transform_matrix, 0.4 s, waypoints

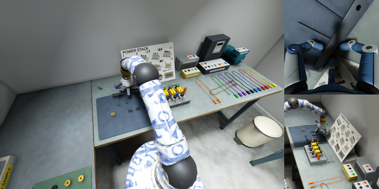R 632 126 17, 0 8 -100, 100 8 0, 46, tips 0 -31 133, 27 15 133, -27 16 132. Base. Camera 16 135 690, 64 -13 -76, -20 -98 0
matrix: -0.082 0.997 -0.004 0.632 0.994 0.082 0.077 0.126 0.077 0.002 -0.997 0.017; gripper: 0.046; thumb: 0.000 -0.031 0.133; index: 0.027 0.015 0.133; middle: -0.027 0.016 0.132
base: 0.000 0.000 0.000

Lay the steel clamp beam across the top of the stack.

matrix: -0.079 0.997 -0.005 0.632 0.994 0.079 0.074 0.127 0.074 0.000 -0.997 0.007; gripper: 0.047; index: 0.027 0.016 0.132
base: 0.001 0.000 0.000
